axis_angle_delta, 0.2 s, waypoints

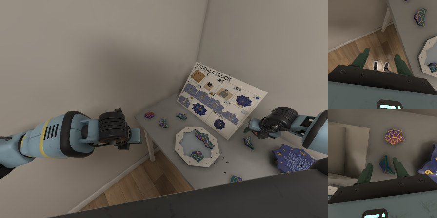R 409 -529 61, 26 -20 -94, -60 -80 0, 57. L 419 90 133, 32 -4 -95, -10 -99 1, 71. Base. Head -9 46. Camera 148 -12 595, 69 -11 -72, -15 -99 0

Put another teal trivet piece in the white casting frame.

right position: -0.1 0.2 -1.5; gripper: 5.0
base: 0.0 0.0 0.0
head: -0.2 0.0
